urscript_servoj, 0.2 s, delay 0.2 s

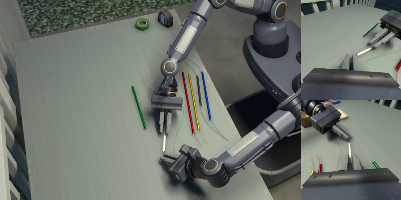R joints -9 62 6 65 42 25 94, 699 69 27, 45 69 -57, 84 -54 0, 12. L joints 12 69 1 35 41 65 85, 750 170 22, 36 -76 -53, -90 -43 0, 8. Torso joints 394. Camera 1057 714 1196, -25 -54 -80, -90 44 -2
servoj([-0.1511, 1.0873, 0.1071, 1.1328, 0.7275, 0.4395, 1.6347]) # right
rq_move(227) # right
servoj([0.2160, 1.2066, 0.0142, 0.6040, 0.7075, 1.1357, 1.4754]) # left
rq_move(236) # left
set_torso([0.394])

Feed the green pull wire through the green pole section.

servoj([-0.0614, 1.1012, 0.0808, 0.9383, 0.6599, 0.7676, 1.6037]) # right
rq_move(216) # right
servoj([0.1937, 1.0064, 0.0266, 0.8929, 0.7229, 1.0772, 1.4252]) # left
rq_move(234) # left
